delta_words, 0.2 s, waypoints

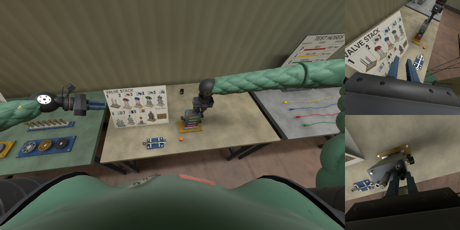R 177 603 438, 0 100 0, 100 0 4, 20. L -377 486 393, 73 57 36, 44 0 -90, 20. Base. Head 1 55. Camera 808, 0 82 57, 100 0 0

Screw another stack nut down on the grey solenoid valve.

R up 1 ccw 27 L right 0 cw 1 B500500500
